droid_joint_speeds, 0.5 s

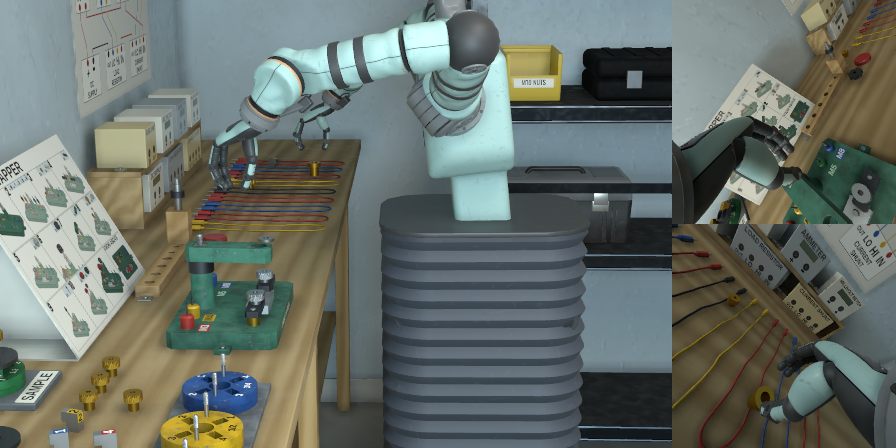R joints 75 120 -106 103 115 -21 2, 364 -590 80, 0 0 -100, 99 -14 0, 45, tips 13 10 104, 20 68 106, 5 69 106. L joints 60 123 -62 113 137 -48 -6, 403 452 219, 0 0 -100, -94 34 0, 19, tips 13 -24 105, 20 -55 105, 5 -55 105. Torso joints 254. Base. Camera 129 2209 617, 6 -96 -26, -100 -6 -1

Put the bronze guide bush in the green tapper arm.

[-0.02, -0.05, -0.08, -0.08, 0.08, 0.09, -0.10, 0.43, 0.000, 0.000, 0.000, 0.000, 0.000, 0.000, 0.000, 0.000, 0.000, 0.00, 0.00, 0.00, 0.00, 0.00, 0.00, 0.00, 0.76, 0.000, 0.000, 0.000, 0.000, 0.000, 0.000, 0.000, 0.000, 0.000, 0.000, 0.000, 0.000, 0.000]
